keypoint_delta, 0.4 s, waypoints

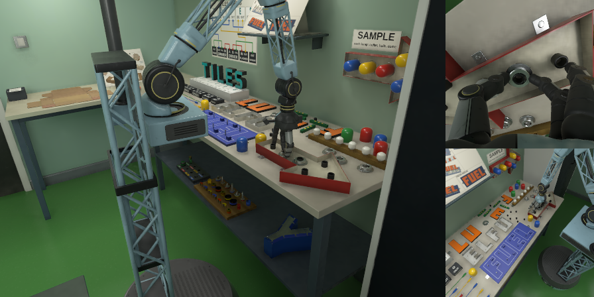R 250 578 1231, 0 100 0, -5 0 100, 38, tips 0 -32 176, 30 96 176, 0 29 178, -30 107 171. Camera 630, -2 42 91, 100 4 0

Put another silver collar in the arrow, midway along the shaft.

R500500500500501505500501496t500499500i500499501m500501500r500501500
